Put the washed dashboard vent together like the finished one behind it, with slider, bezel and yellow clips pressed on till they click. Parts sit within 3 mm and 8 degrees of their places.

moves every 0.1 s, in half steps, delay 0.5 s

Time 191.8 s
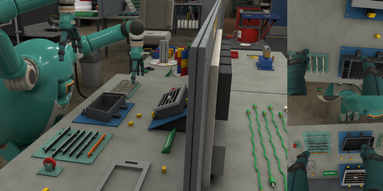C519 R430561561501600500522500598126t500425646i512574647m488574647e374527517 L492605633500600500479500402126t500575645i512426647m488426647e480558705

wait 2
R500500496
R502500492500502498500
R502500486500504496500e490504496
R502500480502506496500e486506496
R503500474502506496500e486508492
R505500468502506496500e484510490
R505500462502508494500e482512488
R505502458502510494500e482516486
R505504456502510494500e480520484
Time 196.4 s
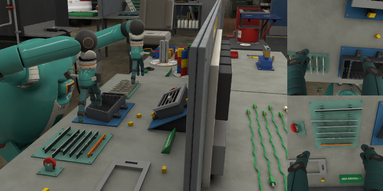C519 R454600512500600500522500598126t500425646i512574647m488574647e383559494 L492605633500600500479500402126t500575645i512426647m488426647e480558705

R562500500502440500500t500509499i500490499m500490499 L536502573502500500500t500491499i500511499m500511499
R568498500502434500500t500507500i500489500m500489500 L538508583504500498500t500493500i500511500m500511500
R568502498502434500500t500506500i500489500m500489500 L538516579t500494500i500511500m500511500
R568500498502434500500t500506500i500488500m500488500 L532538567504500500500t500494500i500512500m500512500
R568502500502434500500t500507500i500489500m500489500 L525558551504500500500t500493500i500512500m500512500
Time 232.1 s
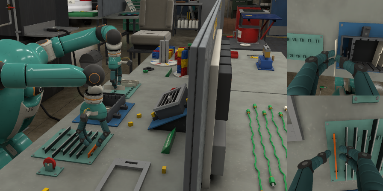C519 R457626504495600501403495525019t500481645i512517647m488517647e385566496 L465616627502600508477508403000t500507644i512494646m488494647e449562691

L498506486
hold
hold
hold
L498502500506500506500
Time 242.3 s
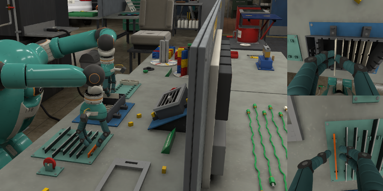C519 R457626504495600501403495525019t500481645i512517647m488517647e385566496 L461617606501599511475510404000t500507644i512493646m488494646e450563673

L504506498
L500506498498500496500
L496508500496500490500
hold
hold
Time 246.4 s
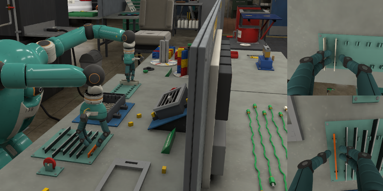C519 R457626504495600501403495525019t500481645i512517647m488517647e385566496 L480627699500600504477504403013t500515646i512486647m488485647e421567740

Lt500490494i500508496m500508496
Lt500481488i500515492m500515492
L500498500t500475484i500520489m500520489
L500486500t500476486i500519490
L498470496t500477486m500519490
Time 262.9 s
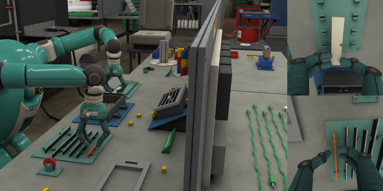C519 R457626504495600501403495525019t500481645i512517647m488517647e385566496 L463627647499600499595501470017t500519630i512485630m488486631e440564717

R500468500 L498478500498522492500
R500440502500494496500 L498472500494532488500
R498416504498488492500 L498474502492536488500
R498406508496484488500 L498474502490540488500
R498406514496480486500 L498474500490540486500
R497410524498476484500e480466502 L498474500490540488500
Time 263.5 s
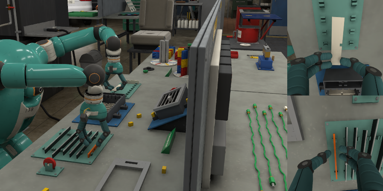C519 R457624504495600501403495525020t500481646i512518647m488518647e385565496 L463625646501600499593499464017t500519630i512485630m488486631e439563717

R497414534498476484500e480466504 L496474500488540490500
R495426552500478484500 L496474500488540490500
R494438568500478484500 L498474498486540490500
R494462580500478484500 L498474498486540492500e475494527
R494484590502476484500 L496474498486540494500
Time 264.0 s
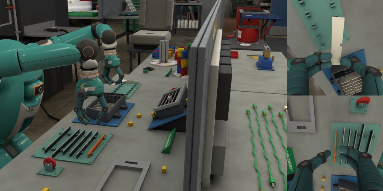C519 R457601506506600499401506511021t500480646i512518647m488518647e380557496 L463617646512599489574484435017t500519630i512485630m488486631e435562724

R494496594504476484500 L494474496484540494500
R494500594504478484500 L496476494484540496500
R494502594504478484500 L494478494484540496500
R494502594506476484500e504494504 L492480492484542498500
R492502592506476484500 L490480488484542500500
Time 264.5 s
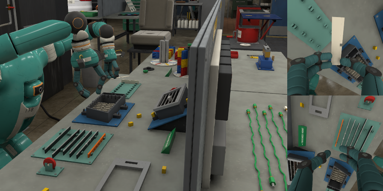C519 R455585524521598502403521489021t500480646i512518647m488518647e377552497 L462610645513595472543469415017t500519630i512485630m488486631e428561731

R492502592506478484500 L490482486484540500500
R494504594508478484500 L488488486482540502500
R496502594508476486500 L488492484482540504500
R494500592508476486500e526496517 L486496482484540504500
R494502592510478486500e524494517 L486500480484542504500
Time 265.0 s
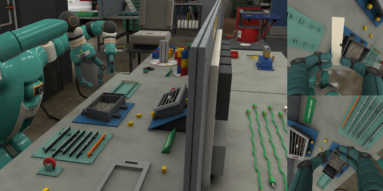C519 R454584550535593512412537469021t500480646i512518647m488518647e378551498 L460604643503589455507455411017t500519630i512485630m488486631e426563734

R494502592510478486500 L485500478484542506500
R494502592510476486500 L484502480486540508500
R496502592510476486500 L486502480486540508500e529516469
R496502590512478488500 L486502480486538508500
R496500582510482490500 L487500478488534508500
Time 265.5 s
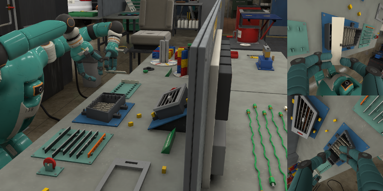C519 R452585576544586526427551455021t500480646i512518647m488518647e385550502 L456601638482581444476441423017t500519630i512485630m488486631e429567732

R498504568508486492500e529498527 L486502480492526508500
R511522552504490494500 L490502488496514504500
R525538539502496498500
R527538529
R522530521
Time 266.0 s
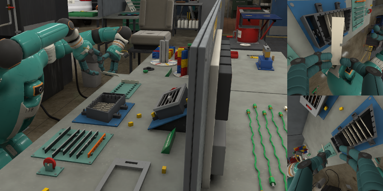C519 R450585602546577544444564447021t500480646i512518647m488518647e395552509 L452601632456571445455430445017t500519630i512485630m488486631e438572723

R510516510
hold
hold
R510500500500502500500
R518504504500504500500
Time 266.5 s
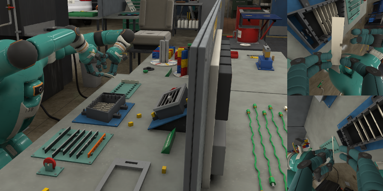C519 R455592614546575549449567446021t500480646i512518647m488518647e403555516 L450601630449568448452427451017t500519630i512485630m488486631e439573721

R518512508
R514516510
R510512510
R506508506
hold
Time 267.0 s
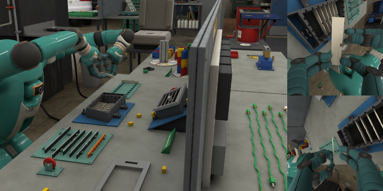C519 R457593615546574548449567446021t500480646i512518647m488518647e405555517 L450601630449568447452427451017t500519630i512485630m488486631e439573721

hold
hold
Rt500505500i500495500m500495500
hold
Rt500505500i500495500m500495500
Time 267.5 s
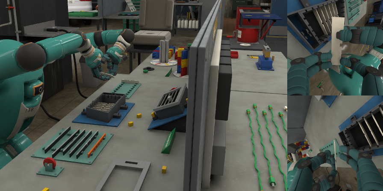C519 R460596617547574548448567447021t500480646i512518647m488518647e407557519 L450601630449568447452427451017t500519630i512485630m488486631e439573721

Rt500505500i500495500m500495500
Rt500505500i500495500m500495500
Rt500505500i500495500m500495500
Rt500505500i500495500m500495500
Rt500505500i500495500m500495500
Rt500504498i500497499m500497499
Rt500513493i500490495m500490495
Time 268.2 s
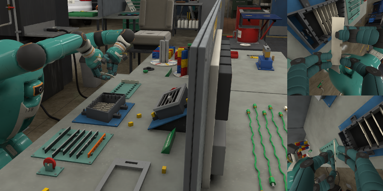C519 R460596617547574548448567447006t500488646i512511647m488511647e407557519 L450601630449568447452427451017t500519630i512485630m488486631e439573721

Rt500522487i500483491m500483491
Rt500524485i500481490m500481490
Rt500524486i500481490m500481490
hold
hold
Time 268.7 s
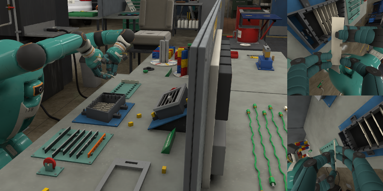C519 R460596617547574548448567447000t500492645i512508647m488508647e407557519 L450601630449568447452427451017t500519630i512486630m488486631e439573721

hold
Lt500498500i500502499m500502499
Lt500499500i500501500m500501500
Lt500502500i500498500m500498500
Lt500503499i500497500m500497500
Lt500505500i500495500m500495500
Lt500510501i500489500m500488500
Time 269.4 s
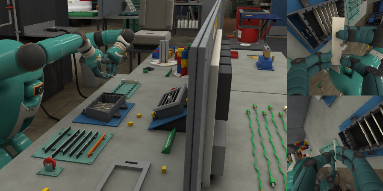C519 R460596617547574548448567447000t500493645i512507646m488507646e407557519 L450601630449568447452427451017t500520630i512486630m488486631e439573721

Lt500508501i500488500m500488500
Lt500505500i500491500
hold
Lt500500499
hold
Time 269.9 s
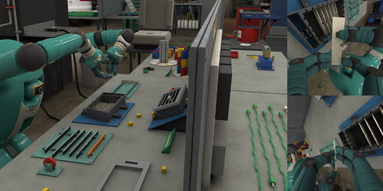C519 R460596617547574548448567447000t500493645i512507646m488507646e407557519 L450601630449568447452427451027t500525630i512481631m488481631e439573721

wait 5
L504494504
L512484510
L522470521
L531458533
L533460551506500496500
L522478571512500490500
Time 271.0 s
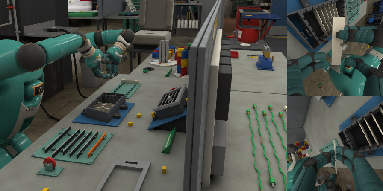C519 R460596617547574548448567447000t500493645i512507646m488507646e407557519 L450601630449568448452427451041t500530629i512472631m488472631e439573721

R506500494496496504500 L516494594518500482500
R514498486490492510500 L515500614525500475500e457474549
R520498480484486516500 L517498626529500471500e449468551
R521498476478482519500 L517496628531502471500
R521502478473480521500 L517500626531500471500
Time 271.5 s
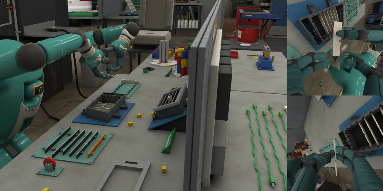C519 R460596617547574548448567447000t500493645i512507646m488507646e407557519 L457592640451571449451430449041t500530629i512472631m488472631e437569723

R518506482472478519500 L517504626529500471500
R516516484470478519500 L515518616531500471500
R512522488470478517500 L512534596531500471500
R510526492470478515500 L508542564527500475500
R508526496468478515500 L503536530523500479500
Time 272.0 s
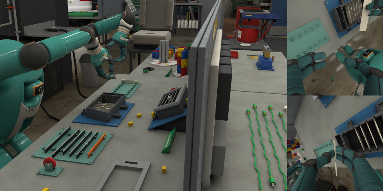C519 R464596612531586541448551432000t500493645i512507646m488507646e410556525 L461592673471591469437458435041t500530629i512472631m488471631e423563737

R506528500468478515500 L500524508516500484500
R504530502468478513500t500522487i500480489m500480489 L500510500
R502530502470480509500
R502528502474484507500
R502530500482490504500 L500500500
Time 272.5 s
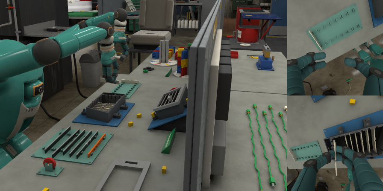C519 R467602609509598519458521412000t500493645i512507646m488507646e417555541 L464600699495600495431493428041t500530629i512472631m488471631e411562745

R500530500
R500524500
R500512500
hold
hold
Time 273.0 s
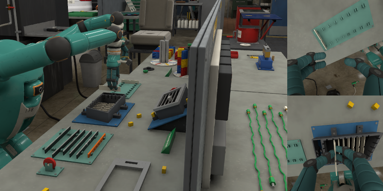C519 R467610609497600492475492404000t500493645i512507646m488507646e421557557 L464602699500600500430500428041t500530629i512472631m488471631e410562745

hold
Lt500505506i500494506m500495506
Lt500515513i500481514m500481514
Lt500531517i500465516m500465516
Lt500538510i500462509m500462509
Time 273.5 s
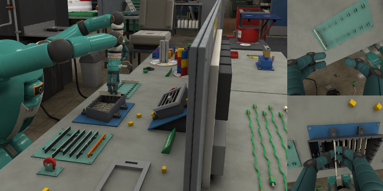C519 R467614609498600490475490404000t500493645i512507646m488507646e422559556 L464602699500600500430500428041t500530629i512472631m488471631e410562746

Lt500529503
Lt500516498i500488499m500488499
Lt500506499
hold
R500502500
R498508502508500504500
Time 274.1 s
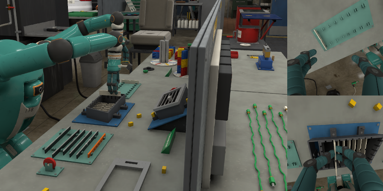C519 R467614609498600491475490404000t500493645i512507646m488507646e422559556 L464602699500600500430500428115t500565647i512433647m488433647e410562746

R494514506516500506500
R494512504512500504500
R498508502e498500494
R500506502e498496500
R502508500
R504506498
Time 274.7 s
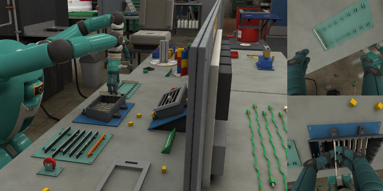C519 R467615609496600494475494403000t500493645i512507646m488507646e422560554 L464602699500600500430500428126t500575646i512426646m488426647e410562746

R504504498
R500506500498500496500
R498508502498500490500
R498504500
hold
